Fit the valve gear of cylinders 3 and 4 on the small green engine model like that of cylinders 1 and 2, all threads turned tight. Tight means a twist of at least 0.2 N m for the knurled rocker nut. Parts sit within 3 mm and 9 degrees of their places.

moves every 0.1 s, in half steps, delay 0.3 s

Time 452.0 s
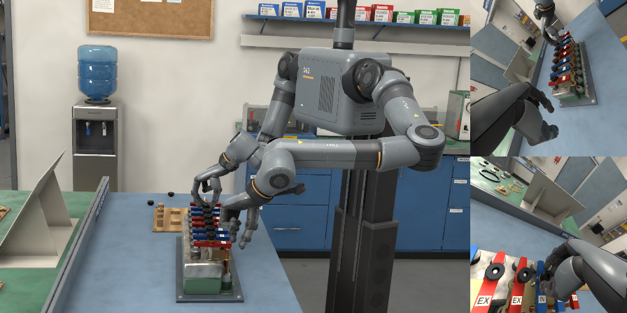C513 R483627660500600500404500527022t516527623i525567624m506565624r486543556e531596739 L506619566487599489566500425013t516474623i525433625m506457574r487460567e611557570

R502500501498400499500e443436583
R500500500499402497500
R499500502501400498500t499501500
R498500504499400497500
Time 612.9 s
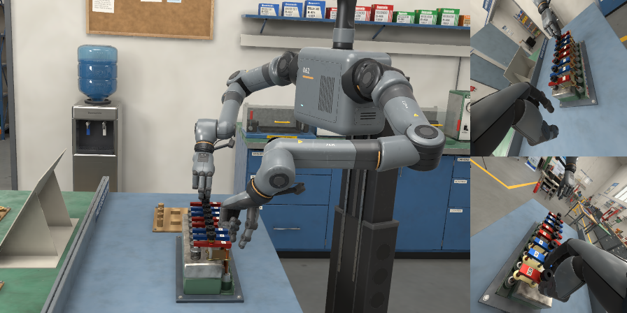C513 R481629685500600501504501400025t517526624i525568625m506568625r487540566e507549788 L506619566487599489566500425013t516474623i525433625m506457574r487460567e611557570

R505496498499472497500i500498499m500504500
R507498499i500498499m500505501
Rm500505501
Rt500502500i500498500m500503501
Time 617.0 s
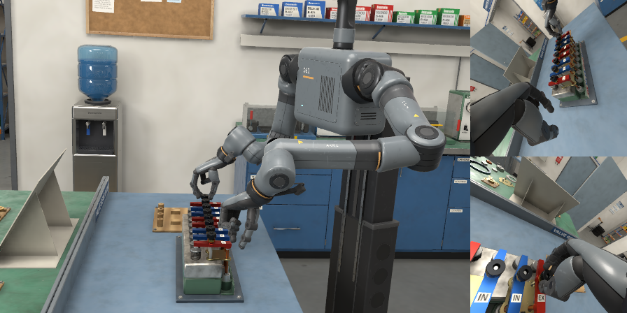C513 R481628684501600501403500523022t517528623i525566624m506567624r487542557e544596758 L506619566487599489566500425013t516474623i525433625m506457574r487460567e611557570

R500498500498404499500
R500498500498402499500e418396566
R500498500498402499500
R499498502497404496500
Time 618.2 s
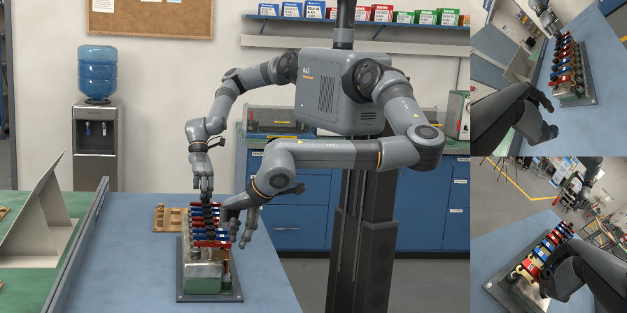C513 R481628685499600502531502405022t517528622i525569625m506565624r487542557e500546783 L506619566487599489566500425013t516474623i525433625m506457574r487460567e611557570

Ri500495499m500505501
hold
Rt500498501i500499500m500505502r500499505
Rt500502501i500502500m500503501r500498510
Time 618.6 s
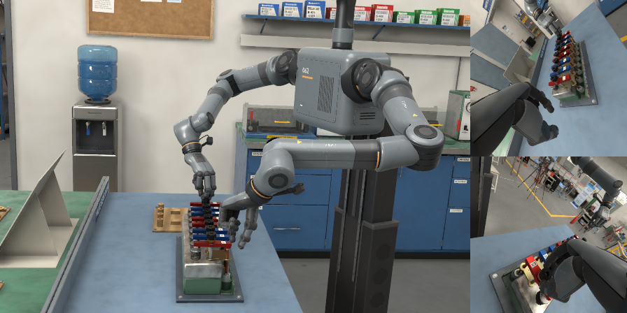C513 R481628685501600500553500415021t517528622i525568624m506564623r487542557e497547780 L506619566488599489566500425013t516474623i525433625m506457574r487460567e611557570

R500502500500502500500i500503501m500502501
R500502500500506500500t500504501
R500502500502510501500t500501499i500499500m500500501r500500501
R498502499502534501500t500505498i500497499m500498499r500500498
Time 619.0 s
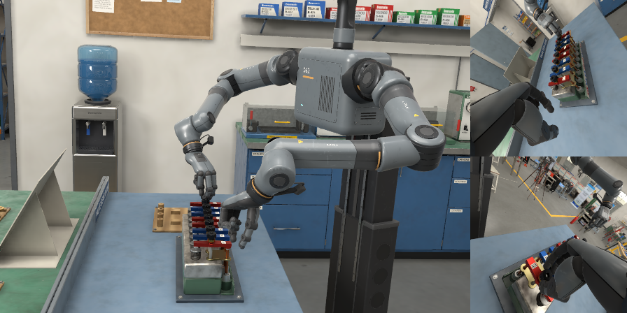C513 R481628685501600500553500415022t517528623i525567624m506566624r487541562e497547780 L506619566487599489566500425013t516474623i525433625m506457574r487460567e611557570

R498504499502568501500t501509497i500495499m500496499r500500497e532498534
R498504499502586501500t501510498i500496499m500496499r500500497e556524544
R501502498500590500500t501509498i500496499r500500497
R504502497499590502500i500495499m500495499r500500497e581572530
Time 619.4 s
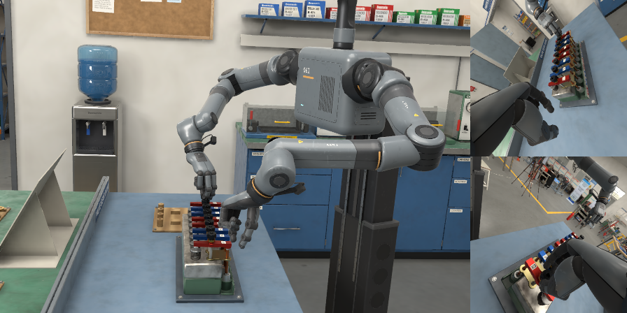C513 R481628685501600500543500409020t517530623i525567624m506566624r487540566e499546782 L506619566487599489566500425013t516474623i525433625m506457574r487460567e611557570

R502502496499592502500r500500497
R500500496499598502500r500500497
R499502497499600502500r500500497
R499502497501600503500
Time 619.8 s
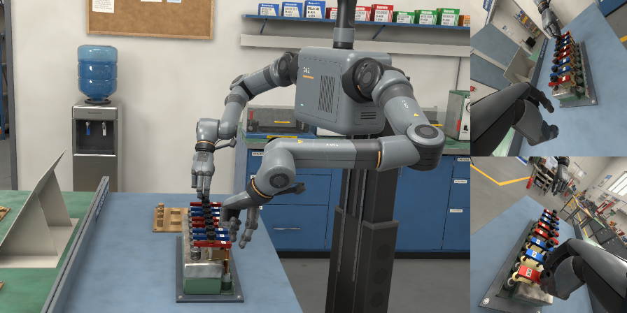C513 R481628685501600501479502402017t516532623i525566624m506565624r487540562e512555789 L506619566487599489566500425013t516474623i525433625m506457574r487460567e611557570

R499502497501598503500t502510497r500501498
R496502498501598503500
R496502498501598503500e546570404
R496502498501598503500r500501499
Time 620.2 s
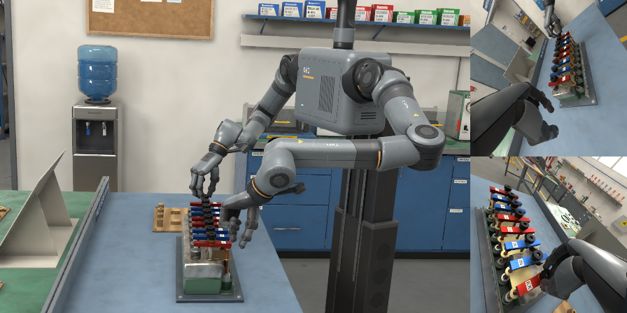C513 R482628684502600501420502440017t516531623i525565624m506565624r487540559e533578783 L506619566487599489566500425013t516474623i525433625m506457574r487460567e611557570

R496502500502598501500
R496500500502598501500e521536383
R496502500502598501500e502524389
R496502500502580501500
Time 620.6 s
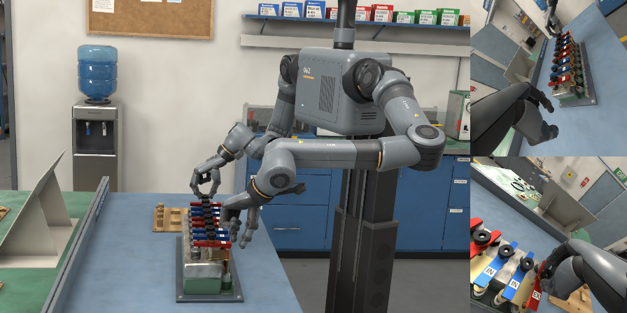C513 R481628684501600500400501509017t517531623i525565624m506564624r487541558e544594763 L506619566487599489566500425013t516474623i525433625m506457574r487460567e611557570

R497500501502540501500
hold
Rt504510498i500497499m500495498r500501499
R498500504500502500500
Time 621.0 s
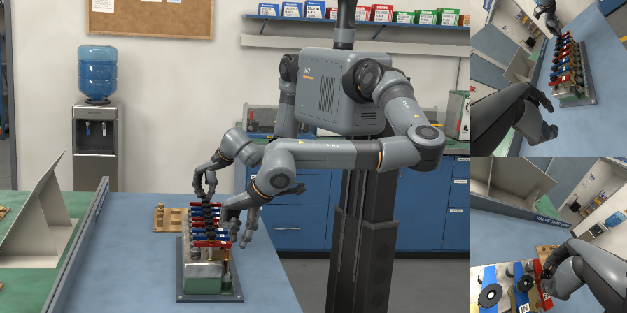C513 R481628684501600500427501569017t516531623i525565624m506565624r487542557e546599741 L506619566487599489566500425013t516474623i525433625m506457574r487460567e611557570

Rt502506499i500498500m500497499
R499502502500500500500t500501499i500499500m500500501r500499501
R499502502500498500500t499499499i500501500m500501500
R499502502500496500500t500499500i500502500m500502500
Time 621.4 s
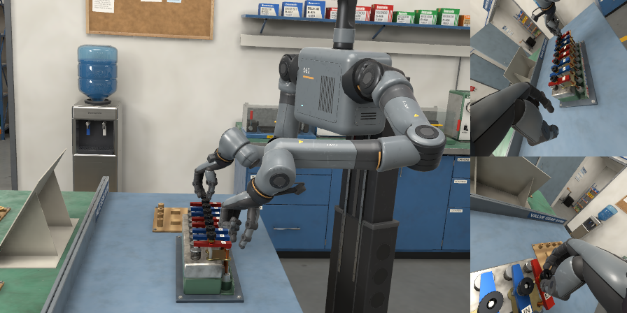C513 R481628684501600500431500572017t516531623i525565624m506565624r486543556e546599739 L506619566487599489566500425013t516474623i525433625m506457574r487460567e611557570

R499500502500476500500t500499500e493496532
R499500502500440500500
R501500503498412499500i500499500
R503500504498402499500i500499500e478466621
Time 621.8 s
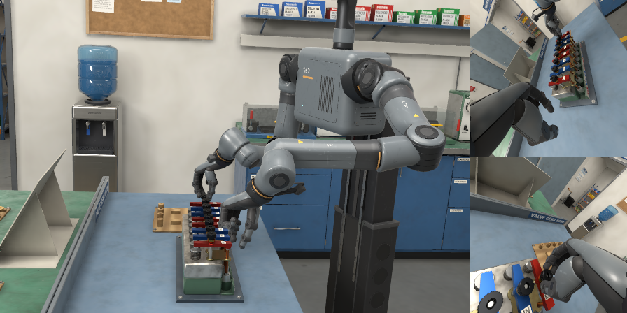C513 R481628684501600500430500571020t515529623i525566624m506566624r487542557e546599739 L506619566487599489566500425013t516474623i525433625m506457574r487460567e611557570

R503498504497402501500
R501498503498402499500t500502500
R500500500498402499500e455428603
R501502498498400499500t500501500
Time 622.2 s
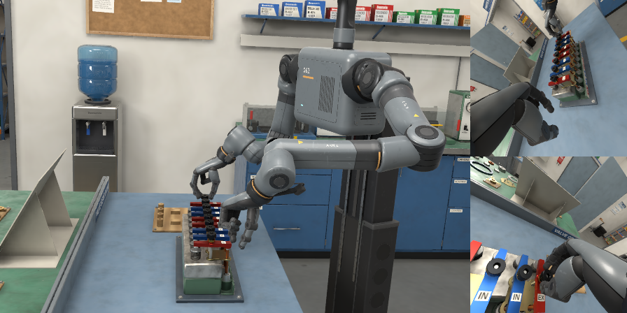C513 R481628684501600501402501522022t515528623i525566624m506567624r487542557e543595759 L506619566487599489566500425013t516474623i525433625m506457574r487460567e611557570

R500500500498420499500
R500498500497458501500
R500498500
hold
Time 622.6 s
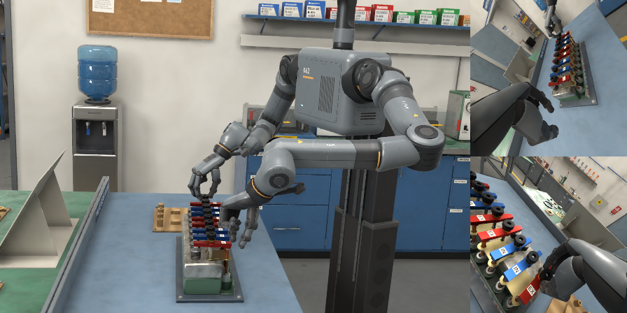C513 R481629684501600501413501451021t515529623i525566624m506567624r487542557e534580781 L506619566487599489566500425013t516474623i525433625m506457574r487460567e611557570

Ri500498499
hold
Rt502499500i500501500m500498500r500499510
Rm500495500
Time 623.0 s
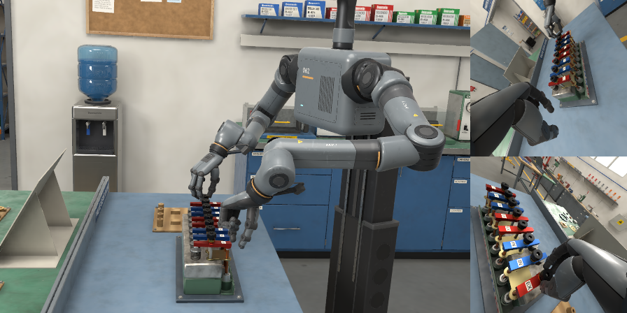C513 R481629685500600500424500435022t515529623i525567624m506567624r487542557e531575785 L506619566487599489566500425013t516474623i525433625m506457574r487460567e611557570

Ri500502501
Rt501499500m500495500r500500502
Rt501504500i500498500m500498499
Rt501515496i499492498m500493497r500500497
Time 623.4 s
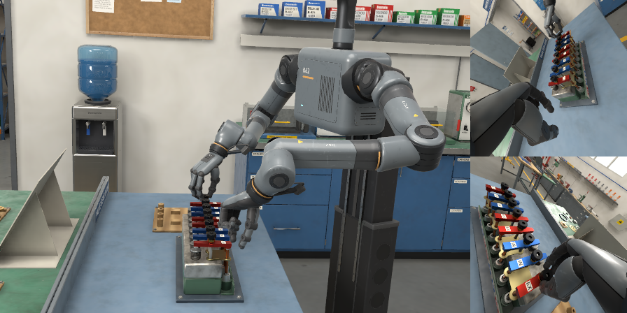C513 R481629685500600500423500436022t516528623i525567624m506565624r487540565e531575785 L506619566487599489566500425013t516474623i525433625m506457574r487460567e611557570

R500500500500504500500t502518495i499491498m500492496
R501500498500528500500t502518494i499492498m500491496r500500497
R501500498500556500500t503521493i499491497m500490495r500500497
R500500496500570500500t504525490i499489496m500488494r500500497e541560440
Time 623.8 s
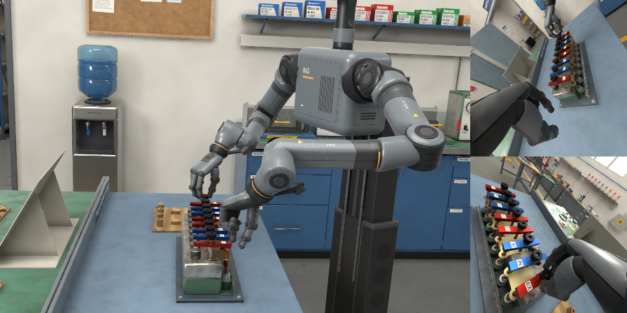C513 R481629685500600500423500436018t517530623i525565624m506563624r487541565e531575785 L506619566487599489566500425013t516474623i525433625m506457574r487460567e611557570

R500500496502574501500t505528488i499488495m500486493r500500497
R499500497502576501500t507532486i499487495m500484492r500500497
R498498499500576500500t508535484i499485495m500482492e526548417
R498498499500574500500t509535484m500482491r500501497
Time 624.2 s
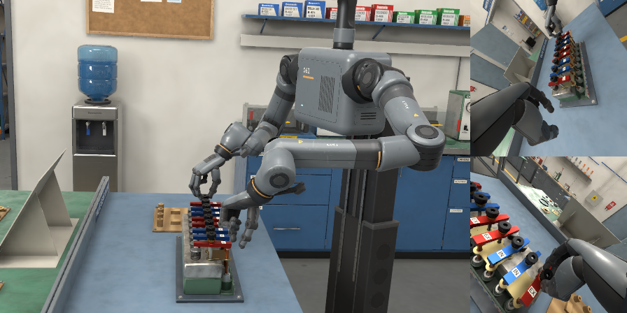C513 R481629684501600500404501472016t514531622i525563624m506562624r487541562e537585777 L506619566487599489566500425013t516474623i525433625m506457574r487460567e611557570

R498498499502572501500t510535483i499486495
R500498500502548501500t512534484i499487495
Rt513533485i499489496m500482492r500501499
R499498502t514532486
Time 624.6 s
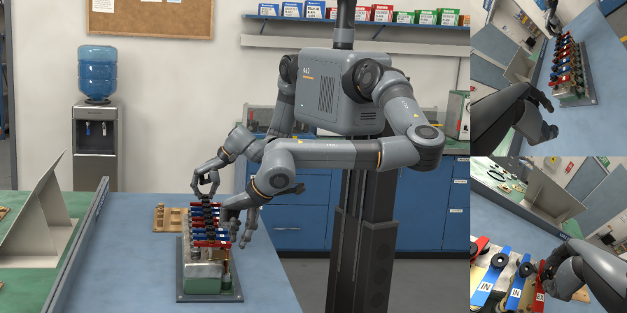C513 R481629684501600500404501527015t511531622i525562623m506563624r487541558e544595760 L506619566487599489566500425013t516474623i525433625m506457574r487460567e611557570

Rt515531486m500482491r500501499
Rt514530487i499490496m500483492
Rt514530487
Rt507517494i499494498m500491496
